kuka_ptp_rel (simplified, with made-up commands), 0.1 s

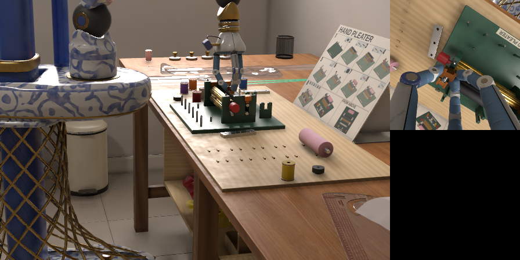R joints 26 23 21 118 -30 40 -87, 462 -105 928, 5 -19 -98, -23 95 -20, 18, tips 0 -31 149, 9 5 147, -9 5 148. Torso joints 535. Base. Camera 325 -1908 1338, 2 96 -29, 100 -2 2

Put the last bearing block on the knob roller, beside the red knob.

PTP_REL {A1 0.00, A2 0.26, A3 -0.08, A4 0.15, A5 -0.02, A6 -0.49, A7 0.05}
GRIP(3.5)
